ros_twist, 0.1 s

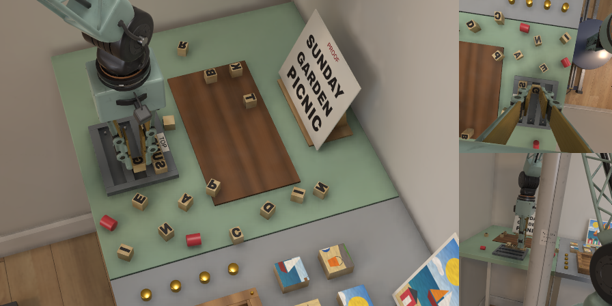R 525 367 72, 0 0 -100, -100 1 0, 23. Camera 397 -495 1274, 20 55 -81, 94 -33 1

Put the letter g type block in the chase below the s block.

twist: {linear: {x: -0.007, y: -0.005, z: -0.071}, angular: {x: 0.00, y: 0.00, z: 0.00}}
gripper: {position: 0.012}
